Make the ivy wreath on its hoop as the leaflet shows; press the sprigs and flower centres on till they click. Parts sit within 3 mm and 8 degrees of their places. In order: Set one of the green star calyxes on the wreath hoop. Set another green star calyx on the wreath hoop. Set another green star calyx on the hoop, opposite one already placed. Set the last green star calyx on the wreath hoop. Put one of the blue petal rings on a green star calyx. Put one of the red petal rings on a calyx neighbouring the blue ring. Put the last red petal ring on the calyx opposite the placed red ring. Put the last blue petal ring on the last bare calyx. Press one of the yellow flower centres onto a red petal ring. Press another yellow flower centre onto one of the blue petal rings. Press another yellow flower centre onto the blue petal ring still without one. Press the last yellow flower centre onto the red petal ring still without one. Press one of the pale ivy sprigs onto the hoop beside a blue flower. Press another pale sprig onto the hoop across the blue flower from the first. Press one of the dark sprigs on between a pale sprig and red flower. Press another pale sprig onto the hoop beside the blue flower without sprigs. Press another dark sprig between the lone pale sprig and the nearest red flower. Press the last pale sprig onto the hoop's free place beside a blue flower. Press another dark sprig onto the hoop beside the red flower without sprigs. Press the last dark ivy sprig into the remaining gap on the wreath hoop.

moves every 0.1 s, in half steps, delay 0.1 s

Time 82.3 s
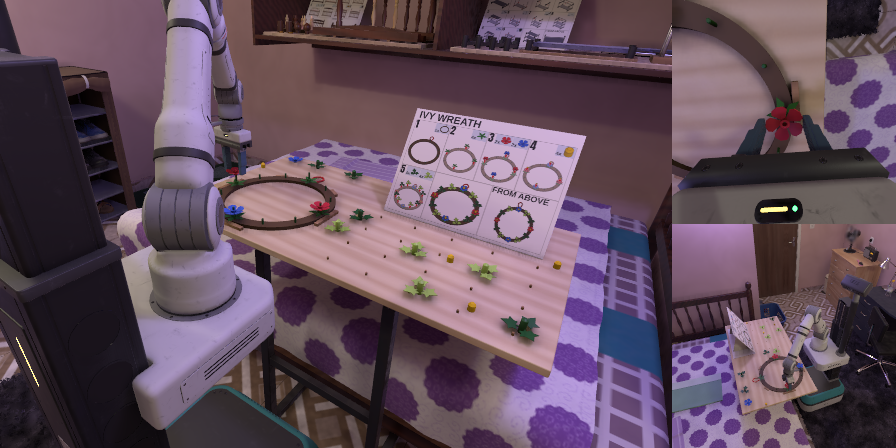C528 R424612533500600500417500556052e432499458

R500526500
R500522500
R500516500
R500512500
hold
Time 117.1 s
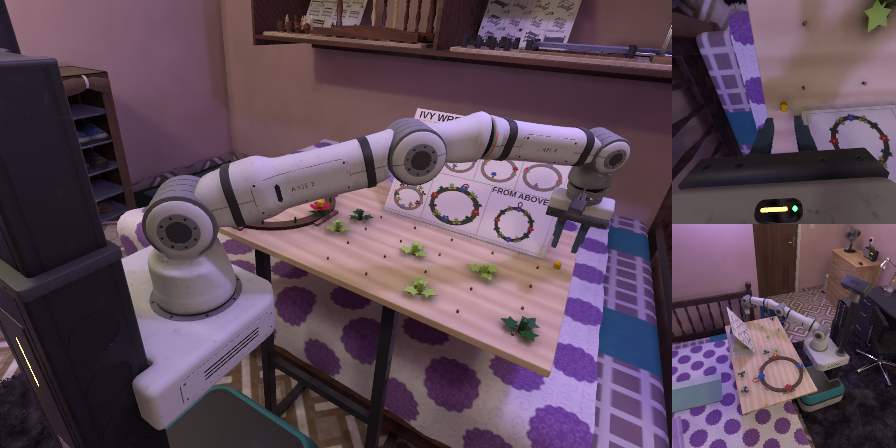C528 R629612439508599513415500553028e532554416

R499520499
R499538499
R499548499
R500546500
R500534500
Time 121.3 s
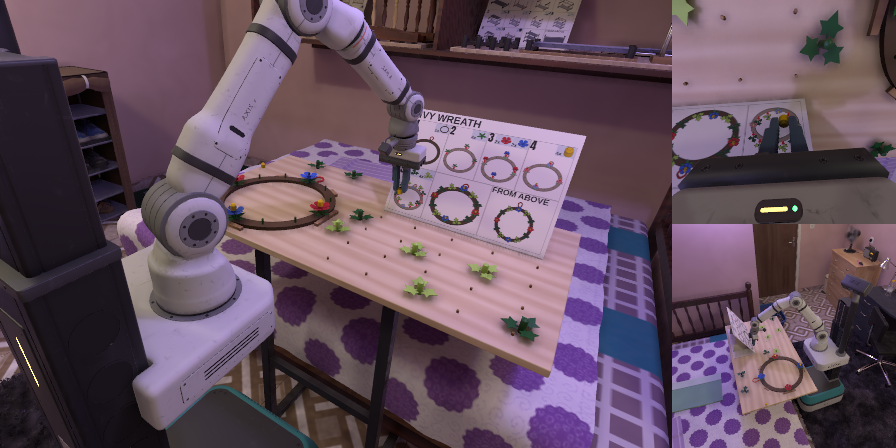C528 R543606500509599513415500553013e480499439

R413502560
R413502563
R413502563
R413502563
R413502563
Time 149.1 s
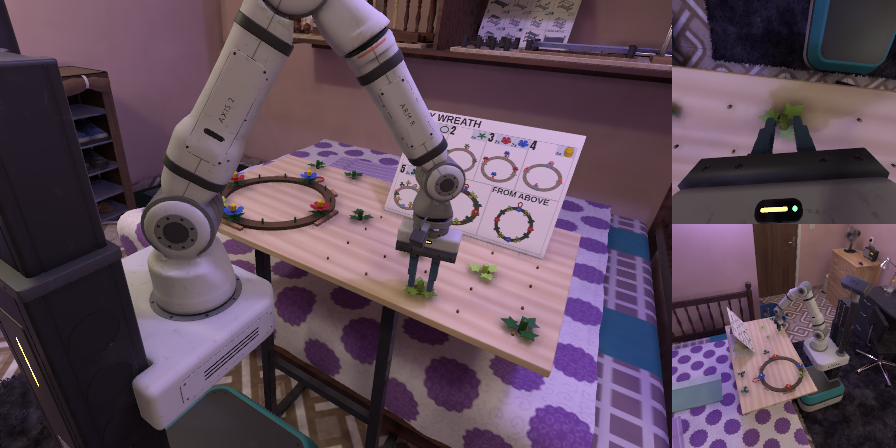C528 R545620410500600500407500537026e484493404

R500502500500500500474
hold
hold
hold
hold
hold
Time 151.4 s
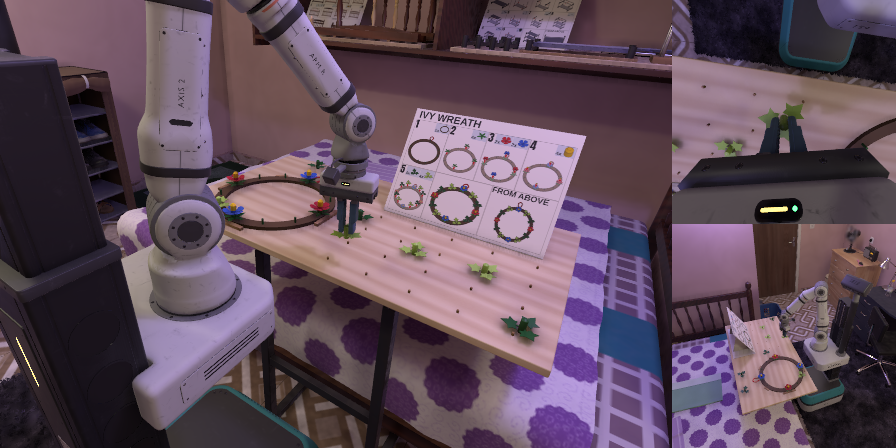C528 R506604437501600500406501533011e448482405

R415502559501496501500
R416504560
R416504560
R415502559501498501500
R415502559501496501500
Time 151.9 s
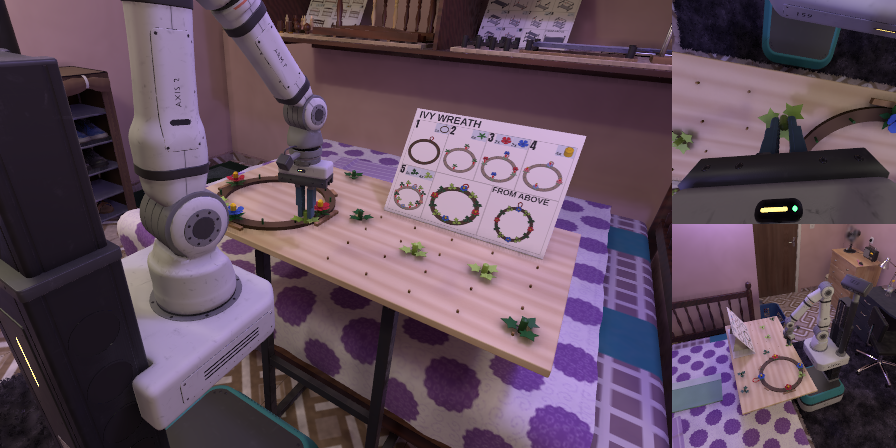C528 R482604453501600499405501531011e440481403

R417504559
R419504557500498503500
R427506552
R439510543503498503500
R457512534503496503500
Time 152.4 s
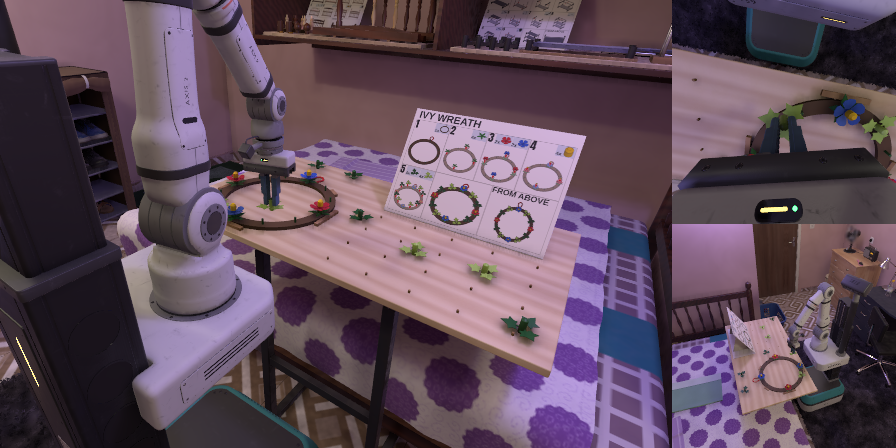C528 R461605467501600499404501529011e439481405

R472514522
R484514513
R494510506
R499506501500500500500
hold
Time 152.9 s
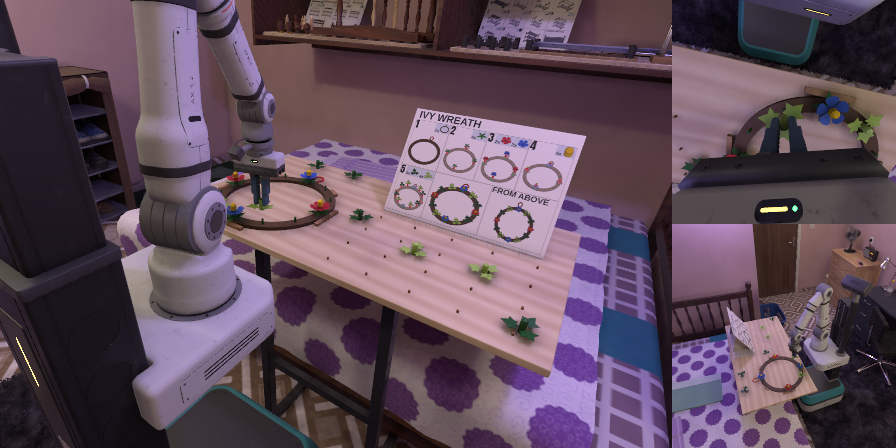C528 R456607471500600500404500527011e440482410

hold
R501504501
hold
hold
R500516500
R500528500
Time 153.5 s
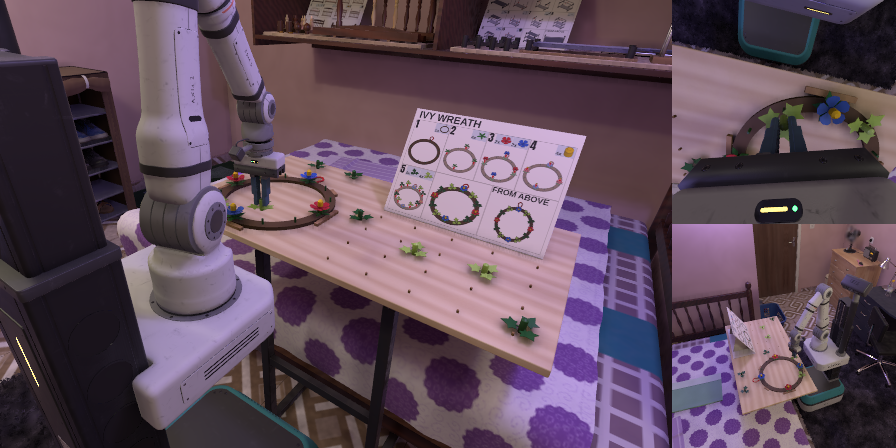C528 R456607471500600500404500527011e440482410

R501528501
R501522501
R500520500
R499522501
R500524500
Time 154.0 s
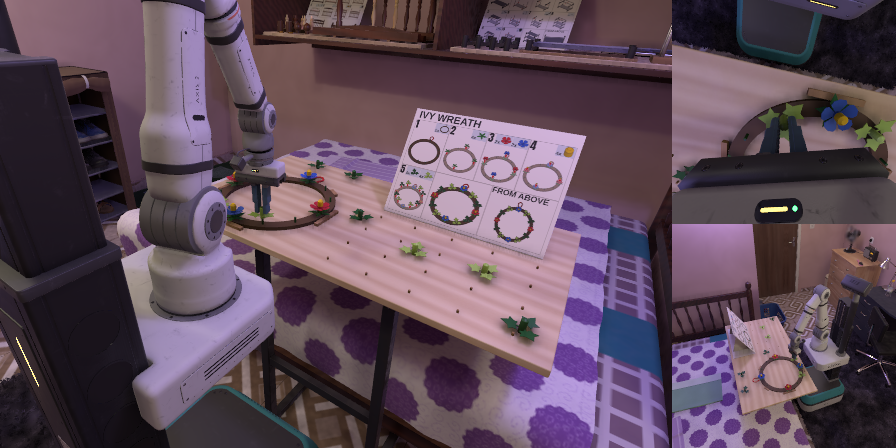C528 R456613472500600500404500527011e441482416

R500528500
R500528500
R500526500
R500530500
R500532500
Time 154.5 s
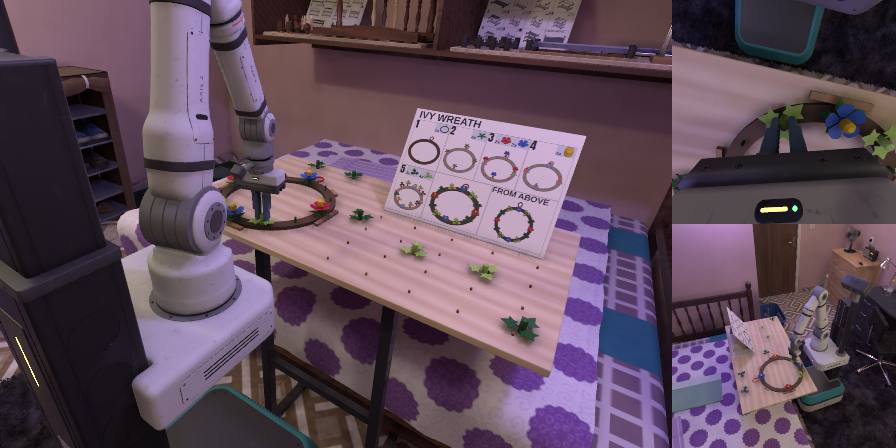C528 R456618471500600500404500527012e443483421

R500518500
R500508500
R500504500
hold
hold
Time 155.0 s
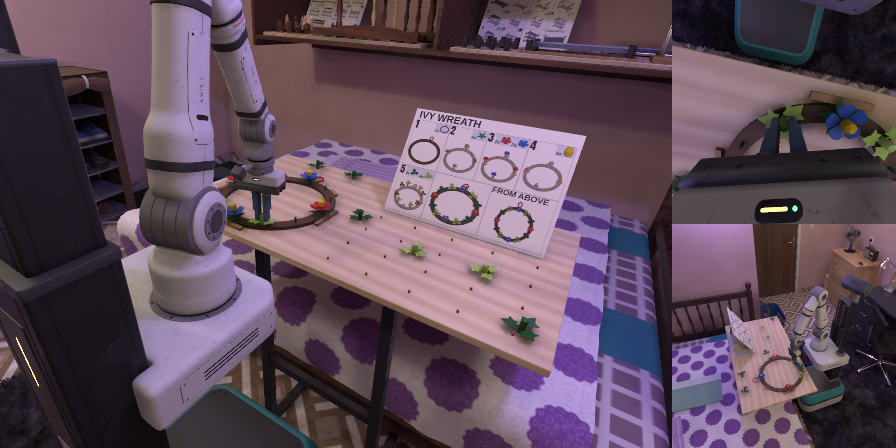C528 R456618472500600500404500527011e443484421

R500502500
hold
hold
hold
R500502500500500500514
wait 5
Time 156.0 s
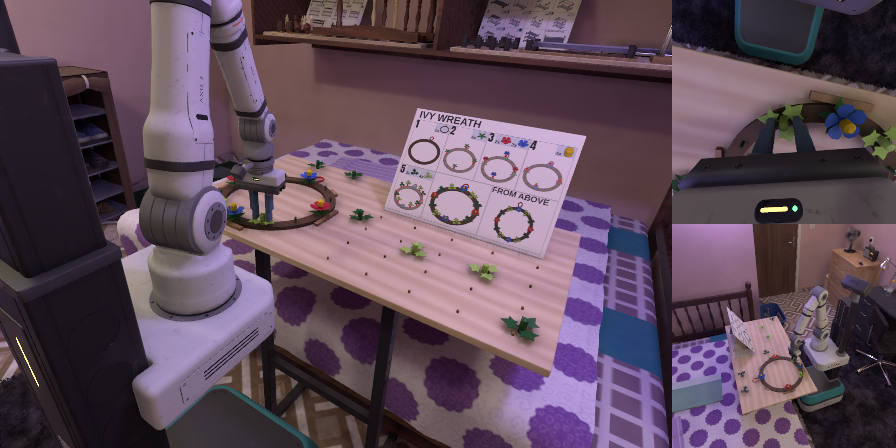C528 R456618471500600500404500527025e443483421

hold
R500486500
R500464500
R504456496
R513462490500504500500
R530476482500506500500
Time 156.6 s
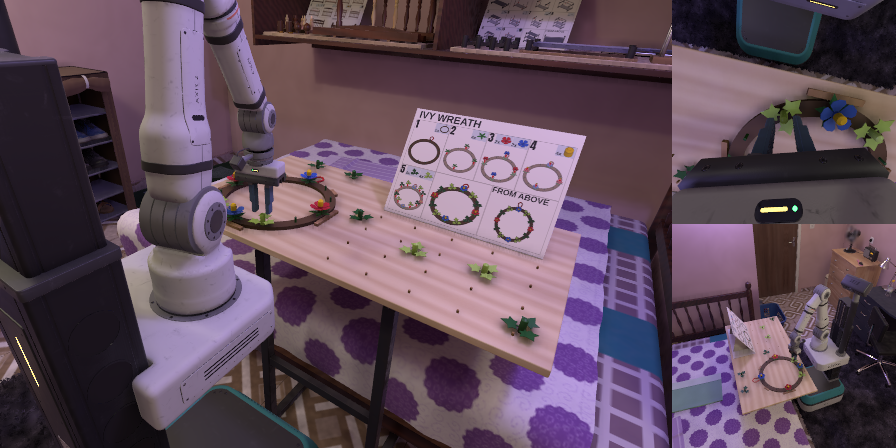C528 R456611471500600500404500527025e441482414

R547492471500508500500
R563502458497508500500
R577504450499508499500
R587504443499508499500
R591502439499508499500
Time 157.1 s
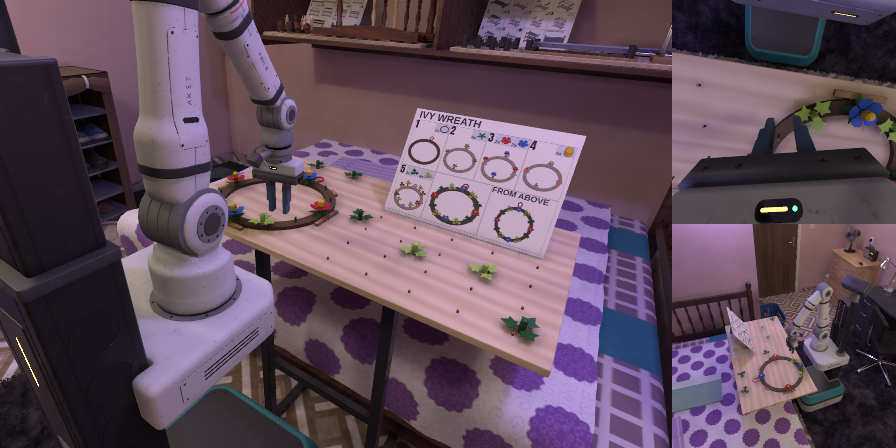C528 R470608462500600500406500534025e441481407

R592502437499508499500
R592502437499508499500
R594504439499508499500
R594504439499508499500
R594502439499508499500
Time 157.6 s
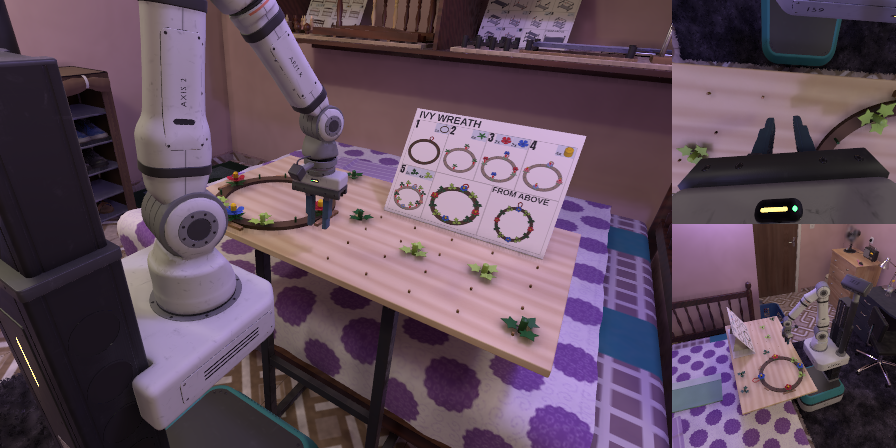C528 R495608446499600500409499541025e446482407

R594502439499508499500
R594502439497508497500
R594502439497508497500
R594502439499508499500
R595502437499508499500
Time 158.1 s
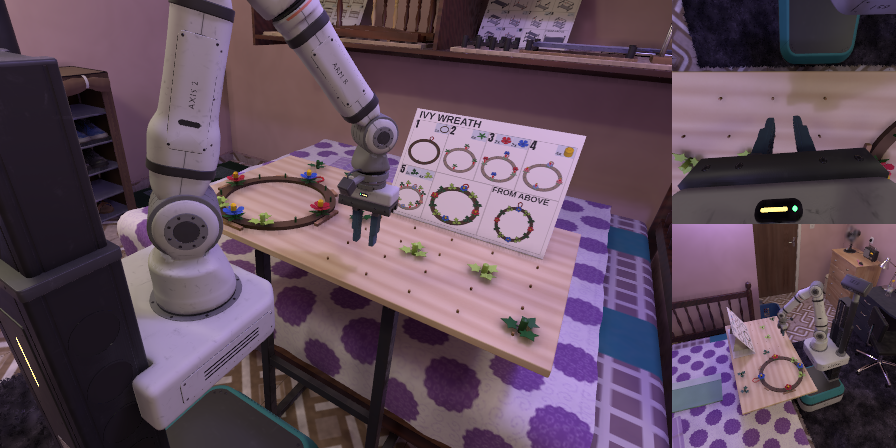C528 R520607429500600500412500548025e458484407

R595502437499508499500
R594502439499508499500
R594502439499508499500
R594502439499508499500
R594502439499508499500
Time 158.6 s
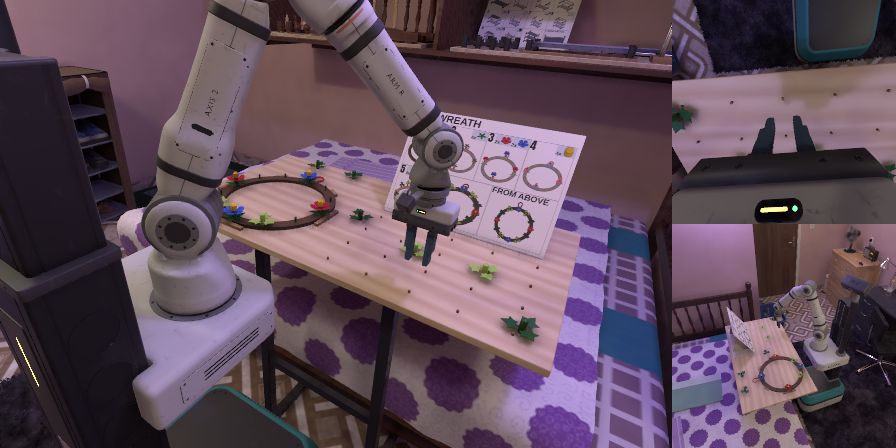C528 R545607413500600500416500554025e475489404

R595502440499508499500
R594502439499508499500
R592502440499508499500
R587502443500508500500
R578504448500508500500
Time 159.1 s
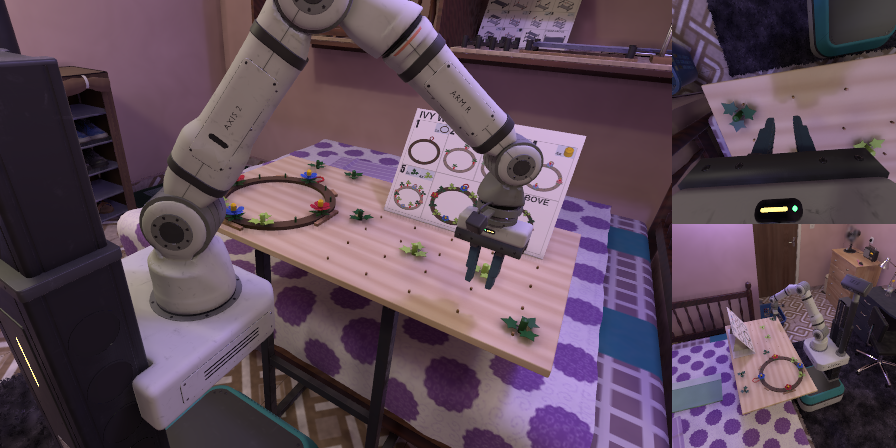C528 R570607396500600500420500560025e493498398

R563508458499510499500
R547512471499508499500
R531514480500506497500
R517514489501504499500
R506510494500502500500
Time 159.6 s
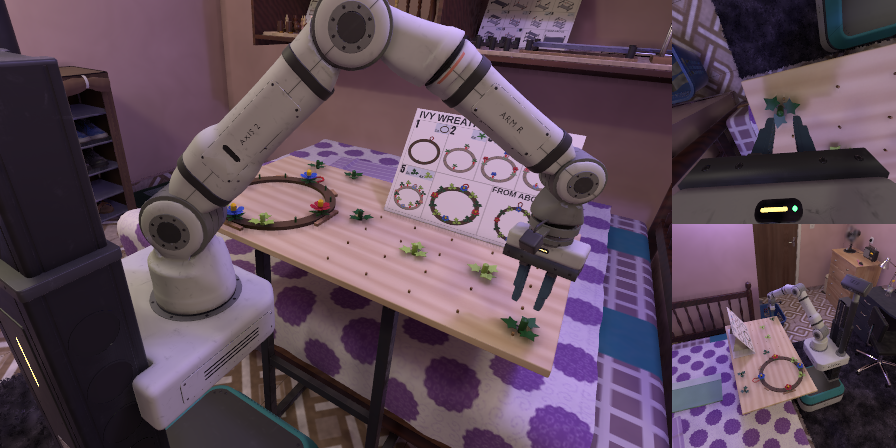C528 R586609386500600500425500566025e504507393

hold
hold
R499502501
hold
hold
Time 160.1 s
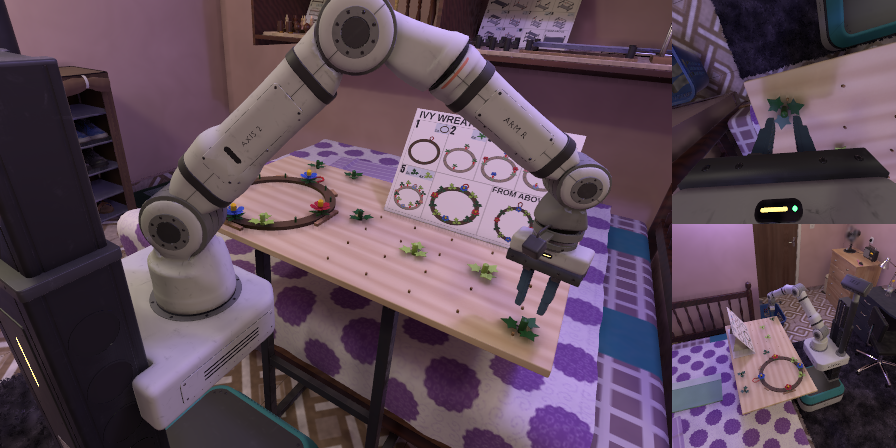C528 R587610385500600500426500567025e505508393

R500518500
R500536500
R500544500
R500542500
R500532500
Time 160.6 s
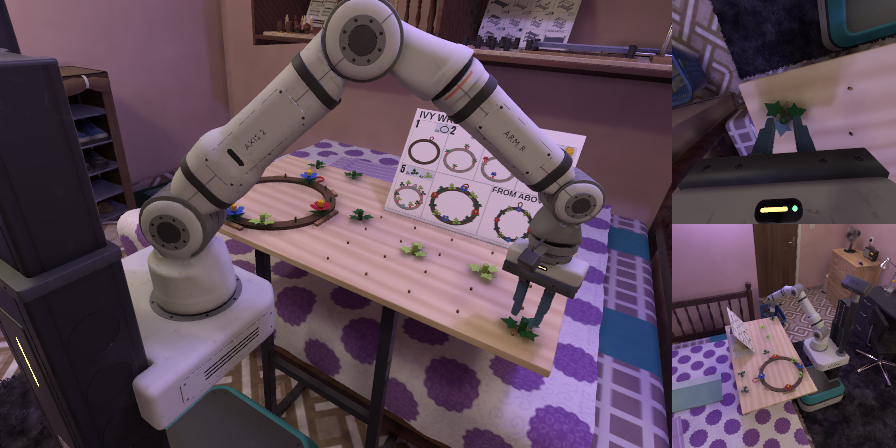C528 R586617385500600500426500567025e507510393

R500520500
hold
hold
R500502500500500500474
hold
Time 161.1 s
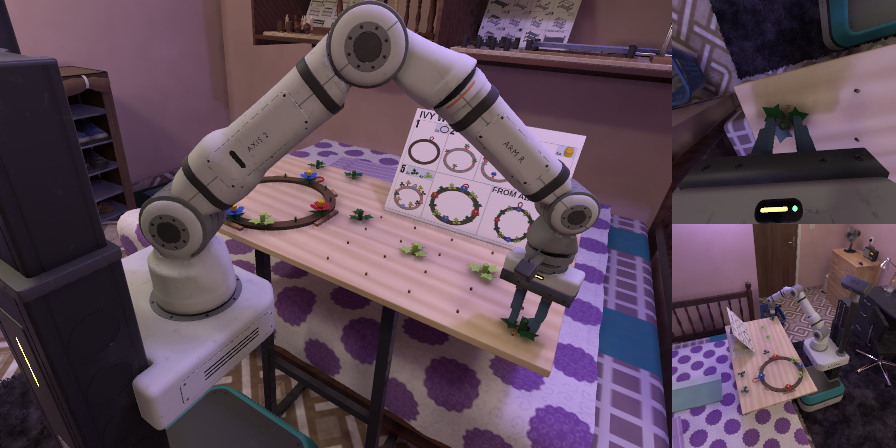C528 R586620385500600500426500567025e509512393

hold
hold
hold
hold
R500482500
R499460501
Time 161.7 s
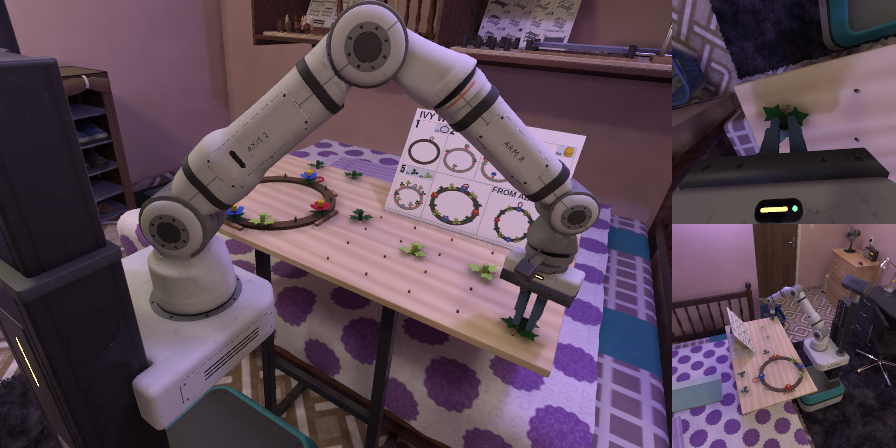C528 R586620385500600500426500567011e509512393

R491442506500496500500
R484438513500492500500
R469448525500488500500
R453466538500484500500
R436484552500482500500
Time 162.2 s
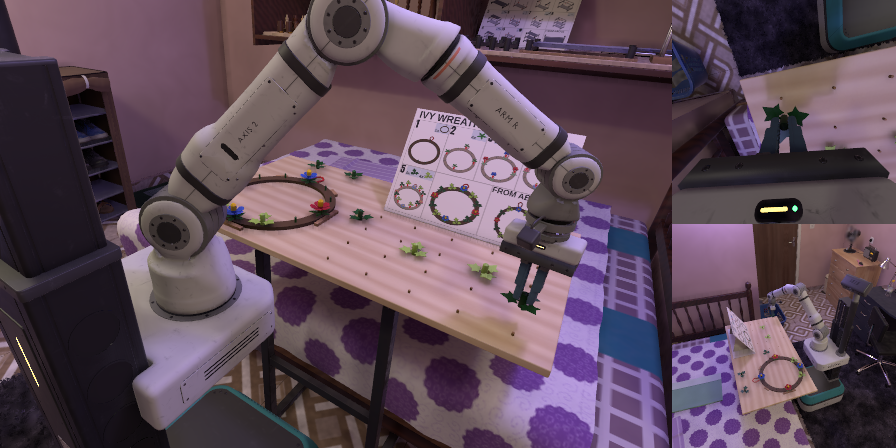C528 R583606388500600500422500563011e501504395

R426496562500482500500
R417502567500482500500
R415504570501482501500
R413502571501482501500
R413502571501482501500
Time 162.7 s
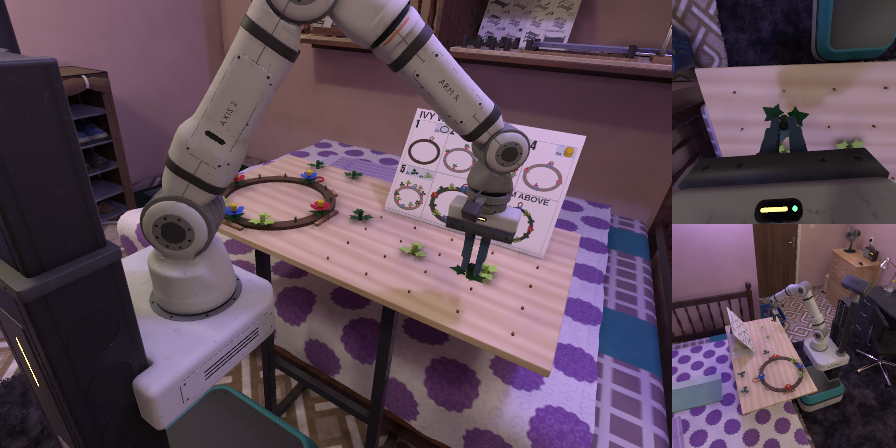C528 R563604405501600500412501548011e485493402

R413502571500482500500
R413504571500482500500
R413504571501482501500
R413502571501482501500
R413502571501482501500
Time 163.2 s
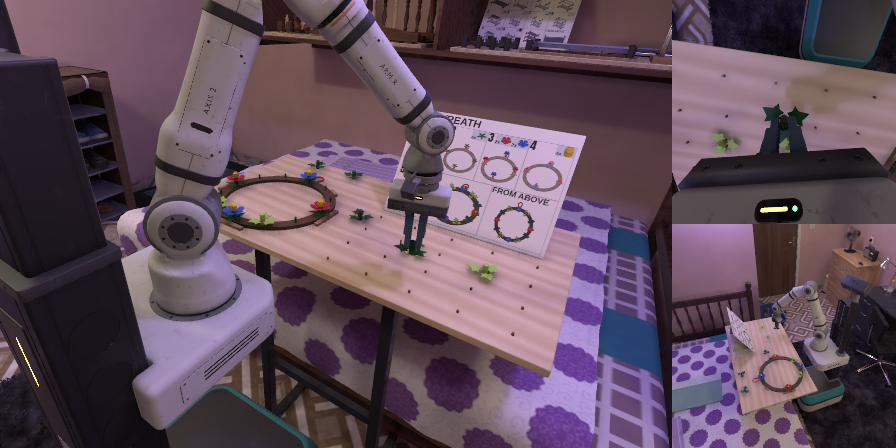C528 R539604424501600500405501533011e469486408

R413502571501480501500
R415502570501480501500
R415502570501482501500
R415502573501482501500
R415504573501482501500
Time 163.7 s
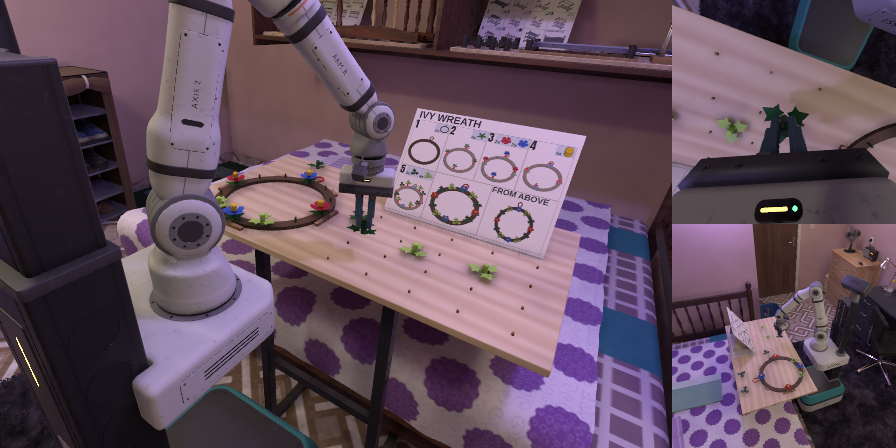C528 R515604443501600500401501515011e455483410

R415504573501482501500
R415502573501482501500
R416502571500482503500
R419502569501482501500
R429504562501482501500
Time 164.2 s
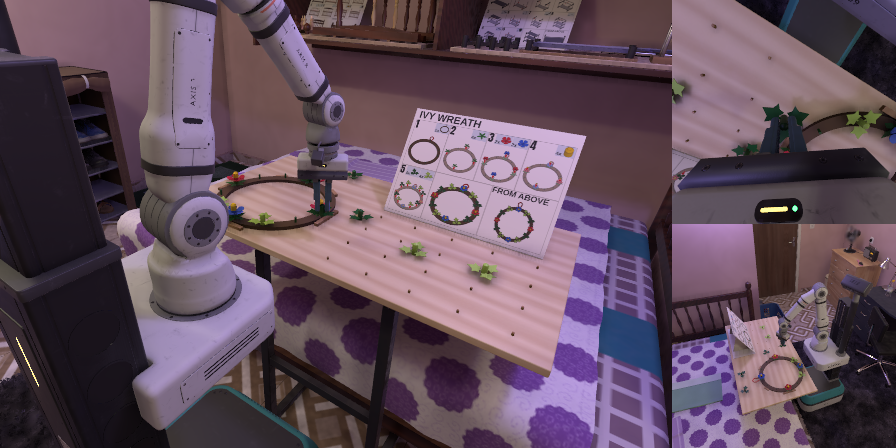C528 R491604463501600500400501498011e447482412

R439508552501482501500
R456512541501484501500
R471514528501486501500
R487512515
R496510507500496500500
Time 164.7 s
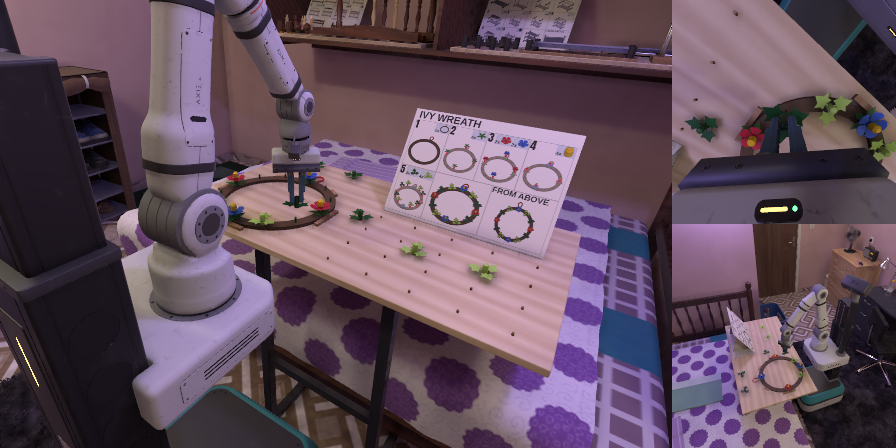C528 R476606475501600500402501483011e446483416

R497508503
hold
hold
hold
R501516501
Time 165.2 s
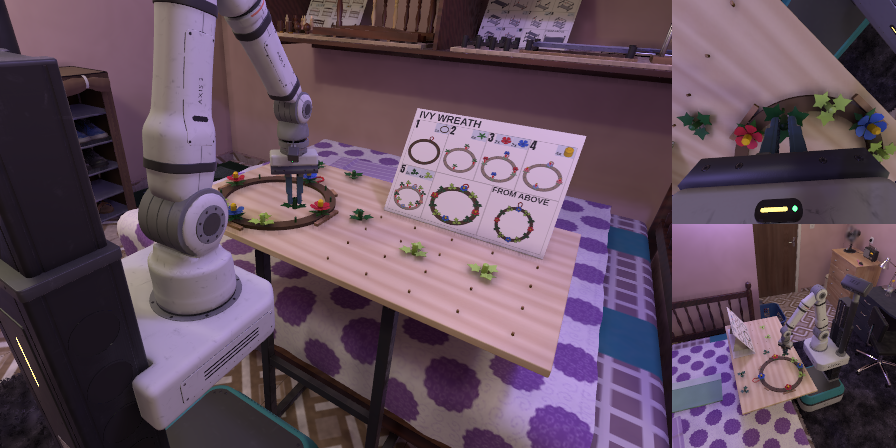C528 R476607476501600500402501481011e446483418

R501528501
R501530501
R500524500
R500522500
R500520500
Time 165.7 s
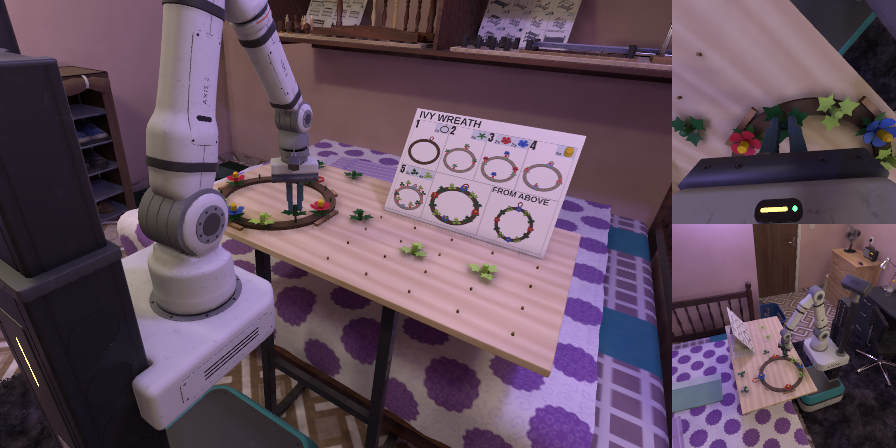C528 R476613476501600500402501481011e448484422

R500522500
R499530499
R500532500
R500526500
R500532500
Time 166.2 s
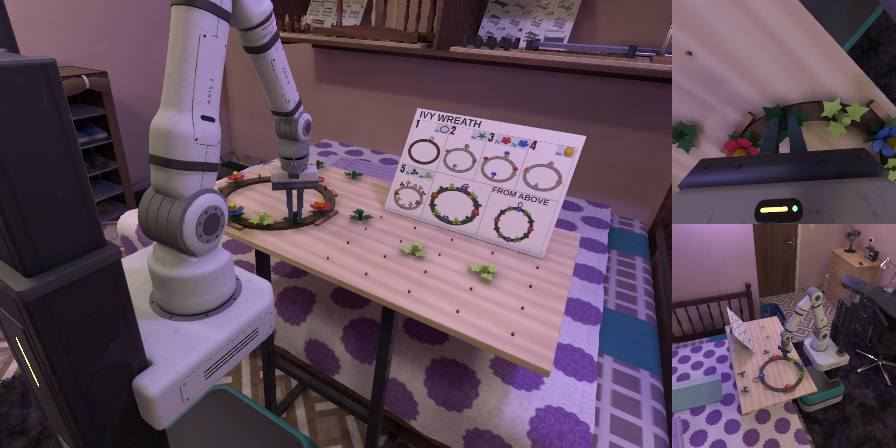C528 R476617476501600501402501481011e450485426

R499534501
R500518500
R500508500
R500504500
hold
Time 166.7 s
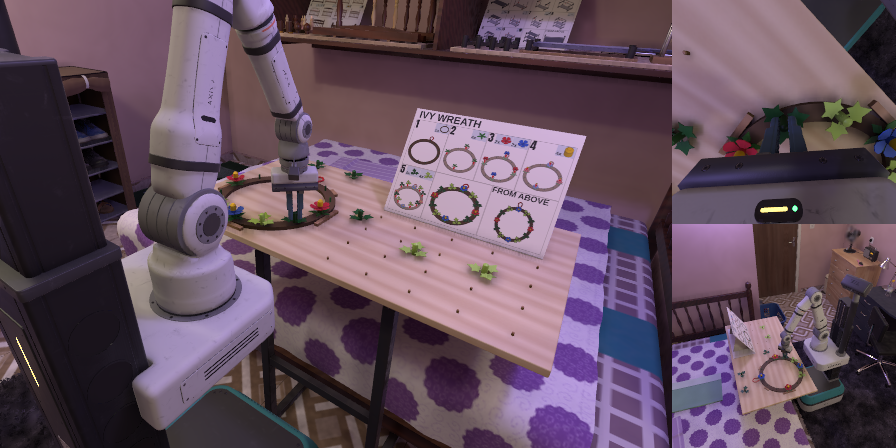C528 R476618476501600500402501481011e451486427

hold
R500504500500500500514
hold
hold
hold
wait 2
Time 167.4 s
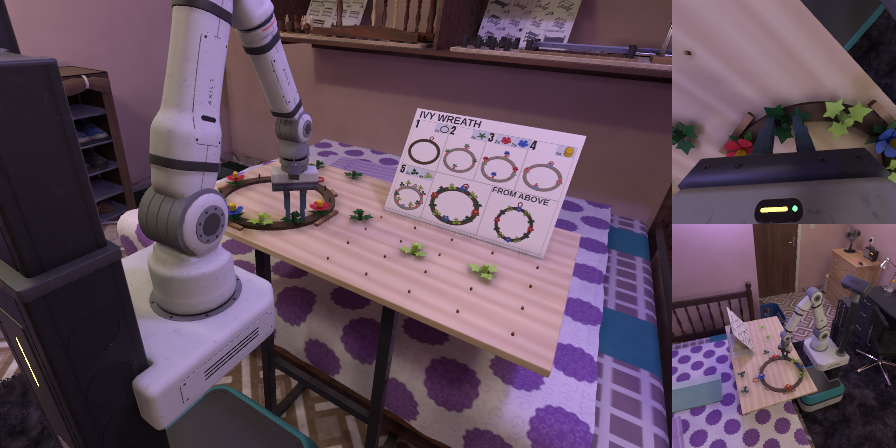C528 R476618476501600500402501481025e451486426

R499494501
R499470501
R503454497500502500500
R510454493500508500500
R526470489500514500500
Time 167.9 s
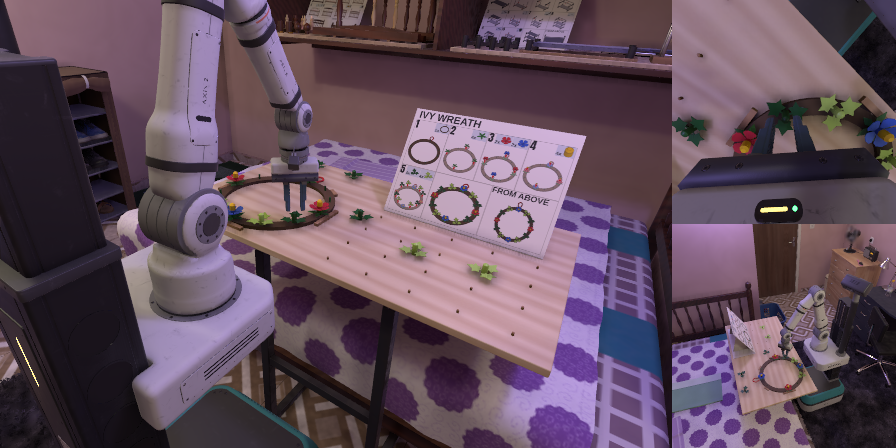C528 R476611475501600500402501482025e448484422

R544488482500520500500
R564500474500524500500
R580504464500524500500
R589502460500524500500
R595500457500524500500
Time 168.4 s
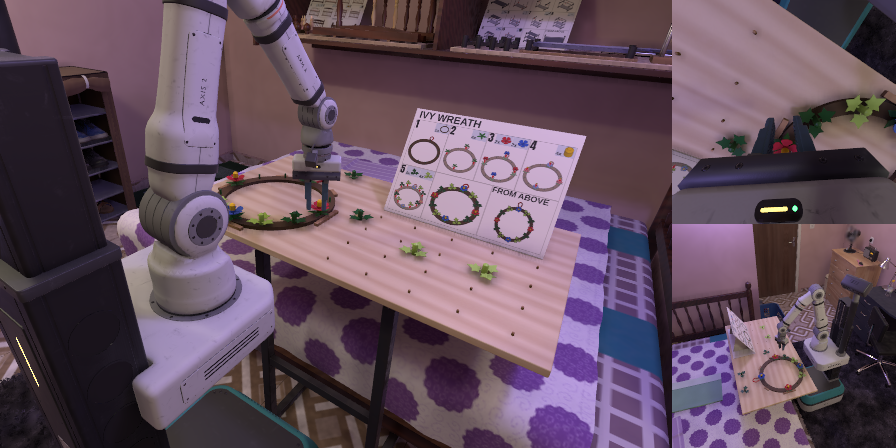C528 R492608468500600501400500502025e450483418

R598502457499524499500
R601502457499524499500
R599502456499526499500
R599502456499526499500
R599502456499524499500
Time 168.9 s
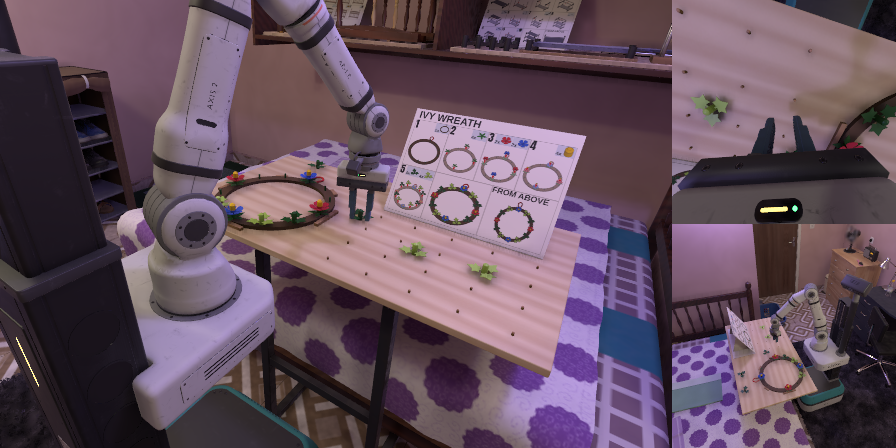C528 R519608457500600500403500525025e462486418

R599502456499524499500
R599502456500524500500
R599502458500524500500
R601502457499524499500
R599500456499524499500
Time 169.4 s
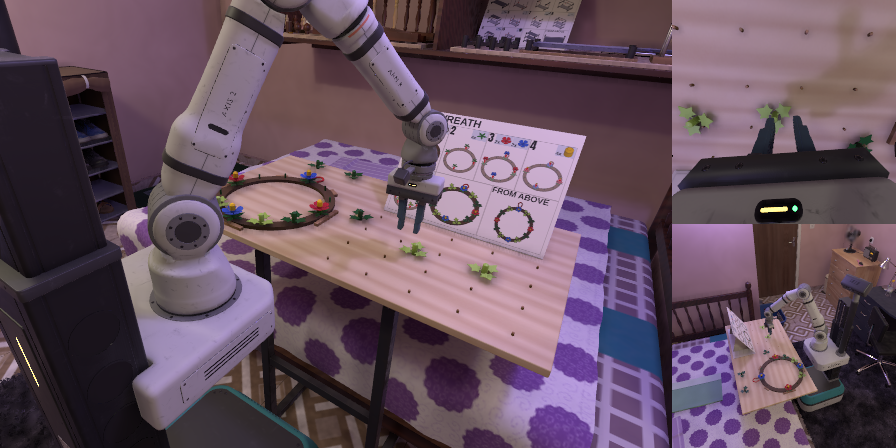C528 R546608445499600500411499546025e477491417

R599500456500524497500
R598502457500524497500
R594502458499526499500
R588502461499526499500
R572504468500524500500
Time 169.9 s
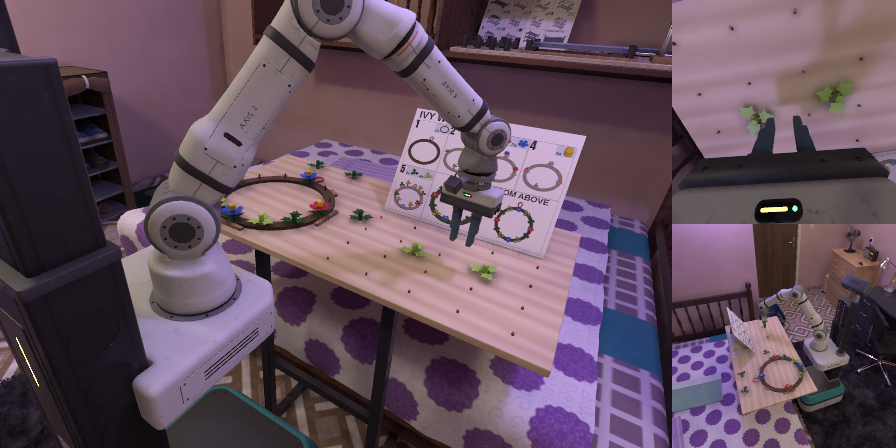C528 R572607433500600500425500566025e493500414

R555510476500524500500
R538514485499520499500
R521514490500514497500
R509512494501508499500
R501508499500504500500
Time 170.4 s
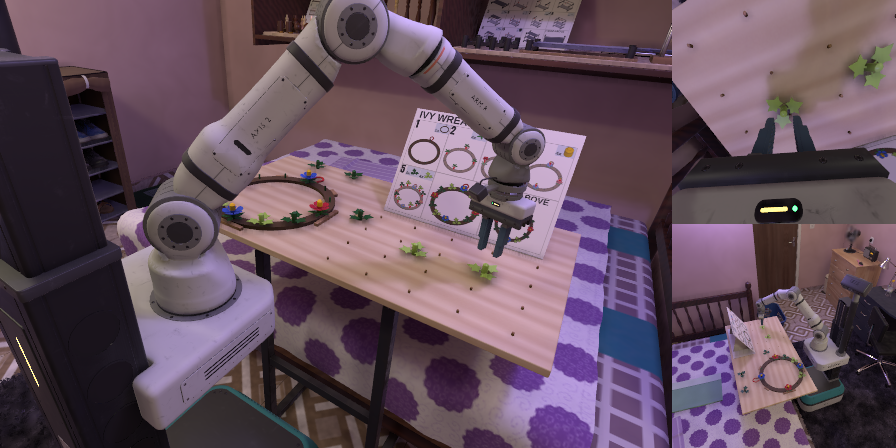C528 R583610428500600500438500578025e503507412

hold
hold
R500502500
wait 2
R500518500
R500536500
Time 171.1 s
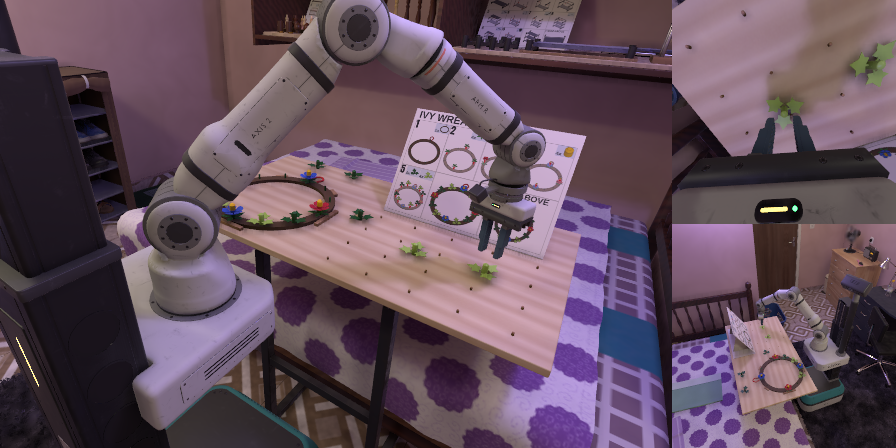C528 R584610428500600500438500579025e503507413

R500544500
R500542500
R500532500
R500520500
hold
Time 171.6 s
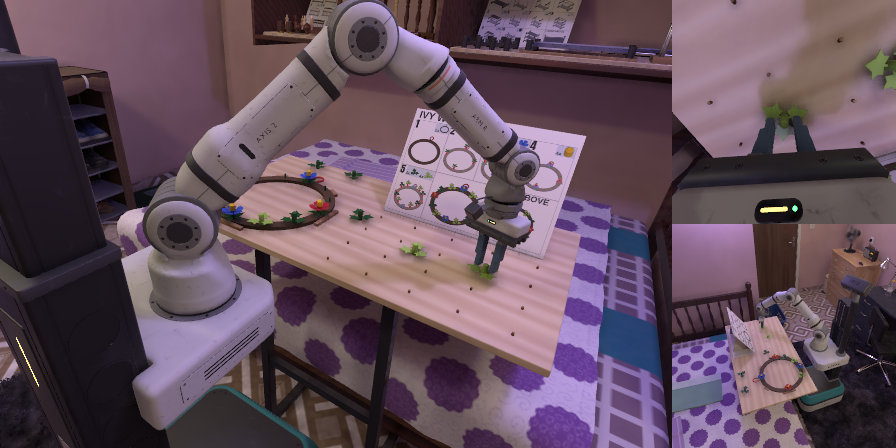C528 R584620428500600500438500579025e507511413

hold
R500502500500500500474
hold
hold
hold
